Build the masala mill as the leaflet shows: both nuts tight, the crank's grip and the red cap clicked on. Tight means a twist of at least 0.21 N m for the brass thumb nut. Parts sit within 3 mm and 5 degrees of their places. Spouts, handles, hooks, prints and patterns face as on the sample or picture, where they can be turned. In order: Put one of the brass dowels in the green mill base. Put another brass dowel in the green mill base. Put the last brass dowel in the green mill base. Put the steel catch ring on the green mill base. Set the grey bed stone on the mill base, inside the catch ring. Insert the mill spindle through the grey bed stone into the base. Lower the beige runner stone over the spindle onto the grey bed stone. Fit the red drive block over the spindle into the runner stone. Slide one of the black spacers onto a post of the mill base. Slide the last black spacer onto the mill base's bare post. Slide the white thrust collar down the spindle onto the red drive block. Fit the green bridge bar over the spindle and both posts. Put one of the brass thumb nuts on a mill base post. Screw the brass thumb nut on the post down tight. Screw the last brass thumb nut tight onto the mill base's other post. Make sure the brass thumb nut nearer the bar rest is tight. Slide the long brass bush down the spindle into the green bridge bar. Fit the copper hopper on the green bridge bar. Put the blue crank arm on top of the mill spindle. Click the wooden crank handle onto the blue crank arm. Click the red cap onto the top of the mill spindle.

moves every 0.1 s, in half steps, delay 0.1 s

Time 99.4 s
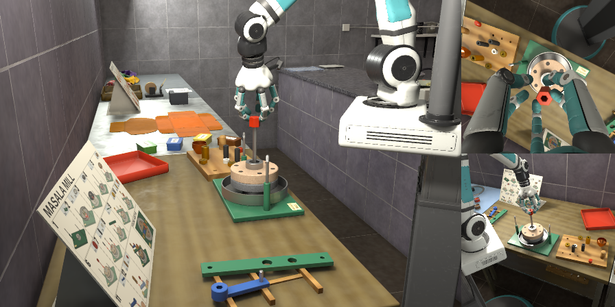C517 R515565557508596528474529408043t500472646i525492645m520522646r480523647l476492645e591444549

R502540503487500503500
R505542506475500507500
R507542509467500510500
R505542509464500513500
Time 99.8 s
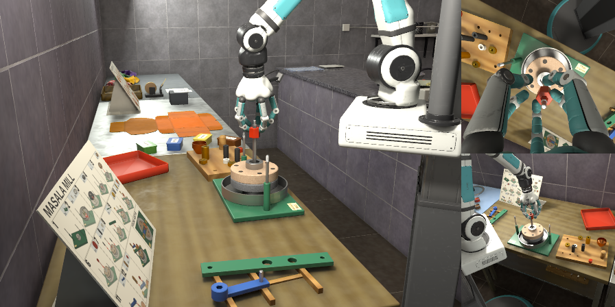C517 R516575558504599512473513405043t500472646i525492645m520522646r480522647l476492645e589444551

R503546508464500513500
R504546505463500511500
R504546505463500511500
R505546506466498512500
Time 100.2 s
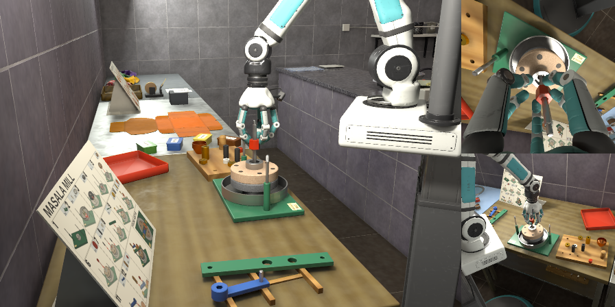C517 R516586558496599485473484405042t500472646i525492645m520522646r480522647l476492645e583446556

R505546506467498510500
R501542504470500511500
R501538504481500508500
R502532503
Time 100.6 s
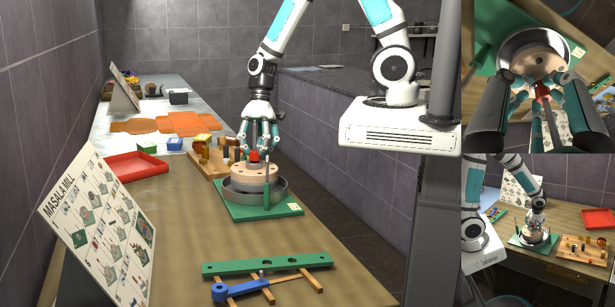C517 R516595558490593465475464410043t500472646i525492645m520522646r480522647l476492645e573451563

R503518500
hold
hold
hold
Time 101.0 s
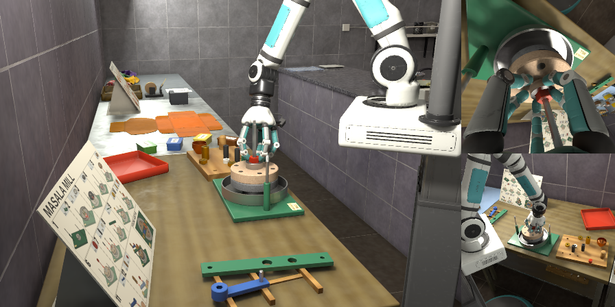C517 R516598558490593465475463410043t500472646i525492645m520522647r480522647l476492645e571452564

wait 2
Rt500497500i504499501m497501499r503501499l496499501
Rt500491501i510497502m501507500r499507500l490497502
Rt500488501i513496502m503510500r496510500l486496502
Rt500490501i511496501m503510500r496510500l488496501
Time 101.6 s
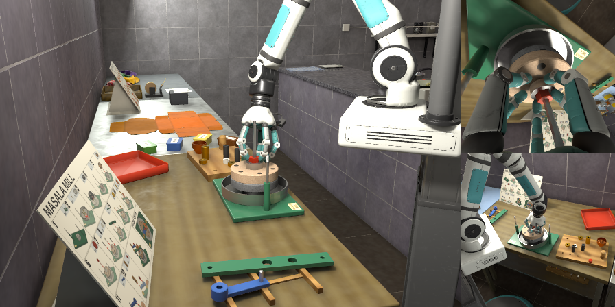C517 R516598558490593465475463410052t500467645i532490646m522527647r479527647l468490646e571452564

R503498500t500490501m503508500r497508500
R503498500t500490501m502503500r498503500
R504494502t500490502r500501500
R504480502t500491502m500499500r500499500
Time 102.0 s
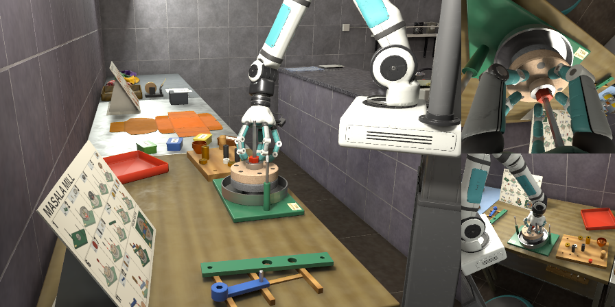C517 R516597558490593465475464410067t500460646i539487647m524534647r476534647l461487647e572451563

R503462500
R503434500t500501500
R503412500t500504500
R503402500
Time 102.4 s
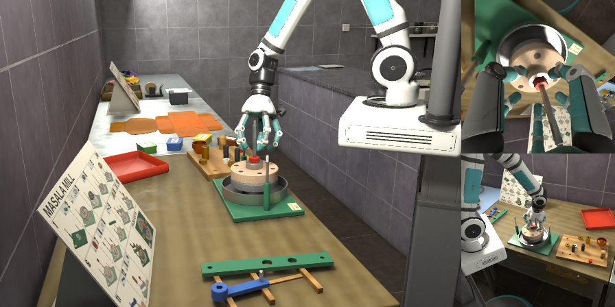C517 R516584558490593465475464410068t500456647i539487647m524533647r476533647l461487647e583446560

R503406500t500503500
R501428502
R501452502
R501478502
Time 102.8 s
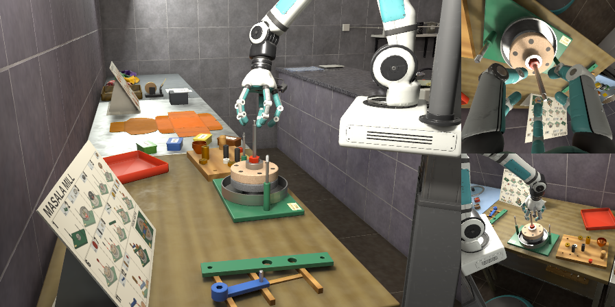C517 R516568558490593465475464410066t500459647i539487647m524533647r476533647l461487647e595443555

hold
hold
R501498502
hold
R502492506t500505500i497501500m498497500r502497500l504501500
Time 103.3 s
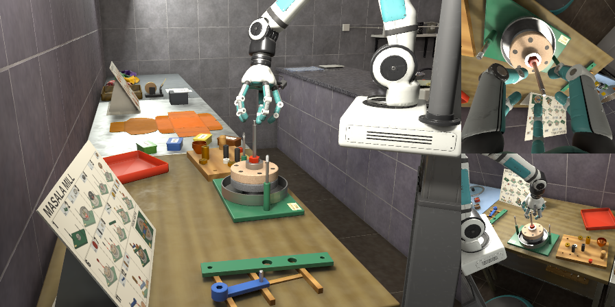C517 R516567558490593465475463410066t500459647i539487647m524533647r476533647l461487647e596443555

R500480510502498499500t500508500i493502500m496494500r504494500l507502500
R497478528504494499500t500506500i490503500m494492500r506492500l510503500
R492490552509490498500t500506500i495502500m497496500r503496500l505502500
R488508575510486497500t500505500i495502500m497496500r503496500l505502500
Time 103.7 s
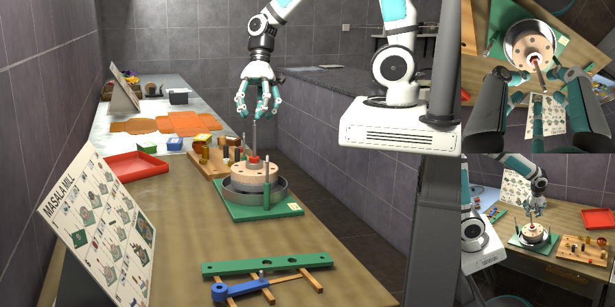C517 R515564562491594467478466409052t500466647i532489647m520527647r480527647l468489647e595443556

R485526591513484497500t500504499i497501499m498497499r502497499l503501499
R484538596516482498500t500504498i494502498m496495498r504495498l506502498
R484542596518482496500t500501500i499501500m499499500r501499500l502500500
R483542595517482499500t500503499i497501499m498498499r502498499l503501499
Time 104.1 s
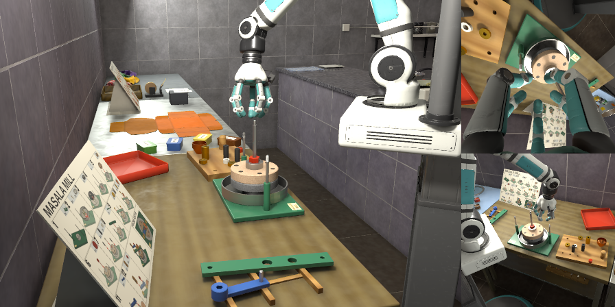C517 R511571582497597476489475404042t500471646i527491646m517523646r483523646l473491646e583447564

R484544594517484499500l502501499
R486548592517484499500t500499501i501500501m500500501r500501501l499500501
R486552590517482502500t500498501m501501501r499501501
R487556587517484502500
